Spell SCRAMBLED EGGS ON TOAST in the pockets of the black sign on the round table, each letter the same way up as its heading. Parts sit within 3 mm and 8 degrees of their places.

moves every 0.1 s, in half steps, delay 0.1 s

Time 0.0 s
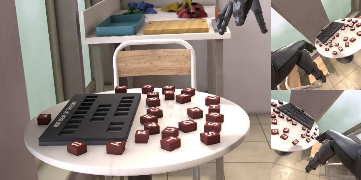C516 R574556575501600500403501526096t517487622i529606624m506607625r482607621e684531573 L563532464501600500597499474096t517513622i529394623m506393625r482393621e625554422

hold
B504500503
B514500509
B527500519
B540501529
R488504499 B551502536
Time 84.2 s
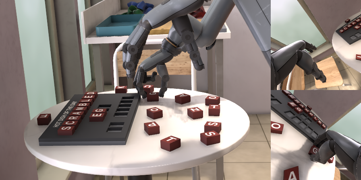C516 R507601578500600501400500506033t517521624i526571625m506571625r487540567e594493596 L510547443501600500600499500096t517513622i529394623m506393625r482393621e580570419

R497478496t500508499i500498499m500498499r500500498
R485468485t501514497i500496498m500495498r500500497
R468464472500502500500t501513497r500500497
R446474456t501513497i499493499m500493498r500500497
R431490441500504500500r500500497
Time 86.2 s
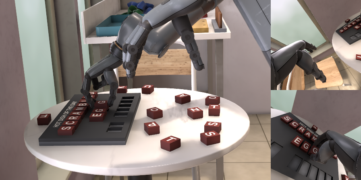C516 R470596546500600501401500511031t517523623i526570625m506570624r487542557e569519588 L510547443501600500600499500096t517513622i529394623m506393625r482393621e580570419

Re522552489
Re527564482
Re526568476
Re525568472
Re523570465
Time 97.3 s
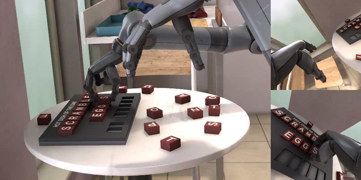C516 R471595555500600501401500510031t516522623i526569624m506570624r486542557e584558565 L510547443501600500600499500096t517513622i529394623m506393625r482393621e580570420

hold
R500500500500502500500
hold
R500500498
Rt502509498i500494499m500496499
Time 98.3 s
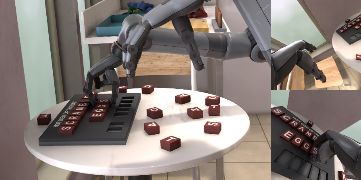C516 R471598555501600500401501513034t516520623i526571625m506571624r486542557e583562558 L510547443501600500600499500096t517513622i529394623m506393625r482393621e580570420

R502502500t500497500i500504500m500505500
R500492500m500505500
R500484500t500499500i500501500m500505500
Ri500501500m500502500r500499501
R500494500i500501500r500499505
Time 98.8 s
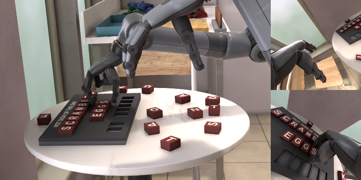C516 R471596555501600500401501513042t516517623i526575625m506577624r486542557e583562558 L510548443501600500600499500096t517513622i529394623m506393625r482393621e580570420

R500498500t501500500r500498506
Ri500501500r500499506
Rt501497500i500504500m500503501r500499505
R502492500500496500500t500495500i501505500m500504501
R510486500500490500500r500500502
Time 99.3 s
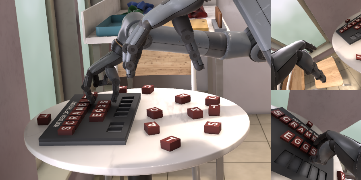C516 R471595555501600500401501512047t517515623i526579625m506579625r487540566e583562559 L510547443501600500600499500096t517513622i529394623m506393625r482393621e580570420

R527484503500474500500m500502500
R546488503500452500500
R566492505500432500500
R581498506500416500500
R587498507500410500500
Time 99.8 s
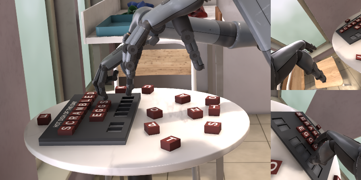C516 R483593555501600501404501471051t517513623i527580625m506581625r487540566e591557568 L510547443501600500600499500096t517513622i529394623m506393625r482393621e580570420

R587498505500408498500e536452548
R587500505500408498500e521462534
R587500505498408498500
R587498505498408498500
R587498507500410498500
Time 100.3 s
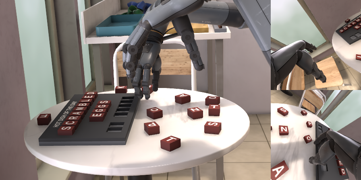C516 R506592557500600501459501409052t517513623i527580625m506581625r487540566e601546580 L510547443501600500600499500096t517513622i529394623m506393625r482393621e581570420

R587500507500408498500
R587500505499408496500
R587500505499408496500
R587500507500410498500e502446530
R585498507500410498500e500418541
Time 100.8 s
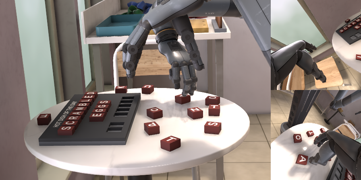C516 R532592558499600500550500413052t517513623i527580625m506581625r487540566e603534588 L510547443501600500600499500096t517513622i529394623m506393625r482393621e581570420

R585500505500412498500e496410538
R570508504500428498500e495428526
R554516503500446498500e499460513
R531516502500468498500
R513512501500486498500
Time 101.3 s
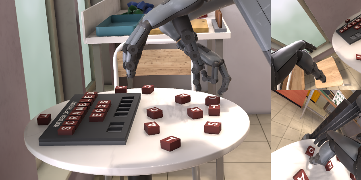C516 R549595559500600499590500456052t517513623i527580625m506581625r487540566e603519594 L510547443501600500600499500096t517513622i529394623m506393625r482393621e581570420

R504508501
R500506500
hold
hold
R500502500t500501500i500499500m500499500
R500516498t500506500i500495500m500495500
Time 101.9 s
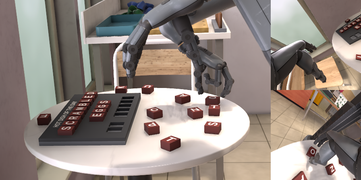C516 R549596559501600499590499457052t517513623i527580625m506581625r487540566e602519594 L510547443501600500600499500096t517513622i529394623m506393625r482393621e581570420

R500528498
R500522500500498500500t500505500i500495500m500495500
R502512500t500504500i500495500m500495500
Rt500504500i500495500m500495500
R500502500i499495500m500495500
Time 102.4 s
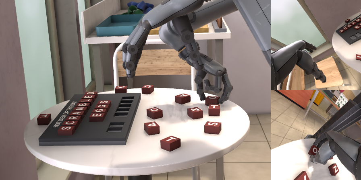C516 R549601559501600499591499458039t517519623i526574625m506574625r487540566e602522593 L510547443501600500600499500096t517513622i529394623m506393625r482393621e581570420

Rt500504500i499495500m500495500
R498498500500502500500t500499500i500499500m500497500
R495488495500506500500t501505499i500498499m500498499
R487476488500516500500t501510498i500496499m500497498r500500497
R468466474500538498500t501515497i500494499m500495498
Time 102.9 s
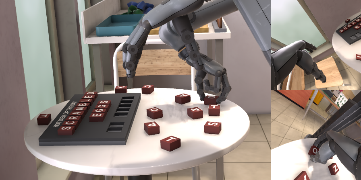C516 R548599559501600499589499455032t517521623i526570625m506570625r487540566e602522593 L510547443501600500600499500096t517513622i529394623m506393625r482393621e581570420

R447464460500562500500t501513498r500500497
R430476449500582500500i499492498m500493498r500500497
R422490440500594500500r500500497
R418496437500598500500t501513497r500500497
R418498437500598502500
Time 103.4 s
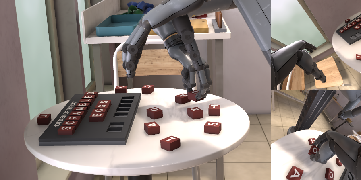C516 R531593546501600500539499408031t517522624i526569624m506569624r487540561e600530590 L510547443501600500600499500096t517513622i529394623m506393625r482393621e581570420

R418500437500598502500i500494499m500494498r500501497
R416500438500600502500
R416500438501600504500
R416500438501600504500i499493498r500501499e493562458
R417500435501600504500e485586436
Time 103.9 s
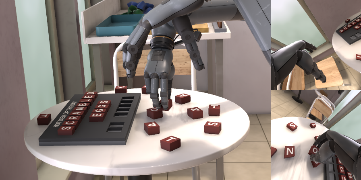C516 R509594529502600501449502414031t517522623i526570625m506569624r487541558e599542583 L510547443501600500600499500096t517513622i529394623m506393625r482393621e581570420

R417498433501598506500e472600412
R415498436501598506500e457600388
R418498437501596504500e442584377
R431502445501582504500
R448504456501562504500
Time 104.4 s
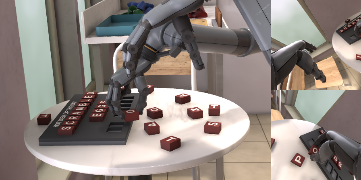C516 R488594514502600500402501479031t517522623i526569624m506569624r487542557e589562561 L510547443500600500600500500096t517513622i529394623m506393625r482393621e580570420

R470506475501538504500
R487508488502516502500
R498508498502504500500
hold
hold
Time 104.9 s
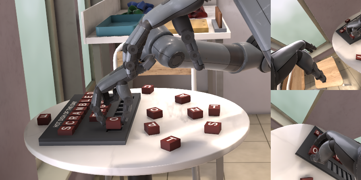C516 R480595508500600501401500510031t517522623i526569624m506569624r487542557e582567548 L510547443501600500600499500096t517513622i529394623m506393625r482393621e581570420

R500502500500500502500
hold
R502500500
R500500500t501510498i500495499m500496499r500501499
R498508498500500498500t500503500i500498500m500498500r500501500
